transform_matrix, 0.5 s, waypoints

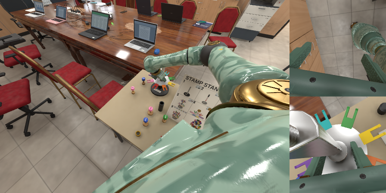R 486 -479 908, 3 -56 -83, -100 -6 0, 54. L 170 502 1313, 0 0 -100, 0 -100 0, 110. Base. Head -37 53. Camera 107 -45 1424, 49 -36 -79, -60 -80 0
right matrix: 0.046 -0.998 0.033 0.486 -0.826 -0.056 -0.561 -0.479 0.562 -0.001 -0.827 0.908; gripper: 0.054
left matrix: 1.000 0.000 -0.001 0.170 0.000 -1.000 0.000 0.502 -0.001 0.000 -1.000 1.313; gripper: 0.110
base: 0.000 0.000 0.000
head: -0.638 0.919

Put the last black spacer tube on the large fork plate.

right matrix: 0.023 -0.999 0.031 0.479 -0.846 -0.036 -0.532 -0.448 0.533 -0.014 -0.846 0.937
